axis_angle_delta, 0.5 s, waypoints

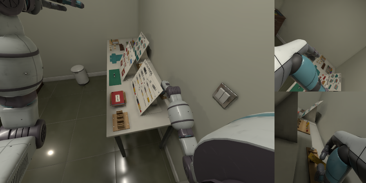R 664 -506 44, 35 -4 -94, 82 -46 33, 5, tips 25 39 133, 27 73 136, 9 56 79. L 717 18 691, 47 -83 -30, -86 -51 4, 119, tips 21 14 152, 30 -130 154, 6 -130 154. Base. Head -22 46. Camera 104 -31 748, 64 -26 -72, -38 -93 0

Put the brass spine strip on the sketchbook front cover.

right position: -7.6 2.2 3.2; rotation: -0.63 -0.72 0.29 12.6; gripper: 0.0; thumb: 0.1 0.7 -0.3; index: 0.1 -0.6 -0.3; middle: 0.0 0.0 0.0
left position: 0.0 0.0 0.0; rotation: 0.18 -0.39 0.90 0.1
base: 0.0 0.0 0.0
head: -0.1 0.0
